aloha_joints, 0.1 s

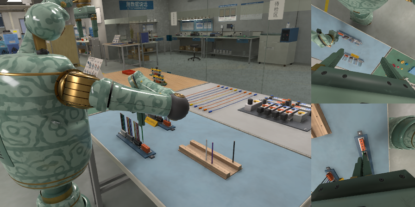R joints 73 40 -74 121 -149 123 139, 392 -147 955, 1 0 -100, -97 23 -1, 4. L joints 152 25 -93 89 -93 141 -162, 333 103 1369, 0 0 -100, 0 100 0, 110. Torso joints 340. Base. Camera -286 -863 1405, 70 63 -34, 66 -75 -6
[2.649, 0.444, -1.620, 1.558, -1.627, 2.453, -2.835, 1.00, 1.280, 0.693, -1.297, 2.118, -2.593, 2.152, 2.418, 0.03, 0.340, 0.000, 0.000, 0.000]

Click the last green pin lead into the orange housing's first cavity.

[2.649, 0.443, -1.620, 1.558, -1.627, 2.453, -2.835, 1.00, 1.268, 0.696, -1.301, 2.118, -2.600, 2.141, 2.420, 0.00, 0.340, 0.000, 0.000, 0.000]
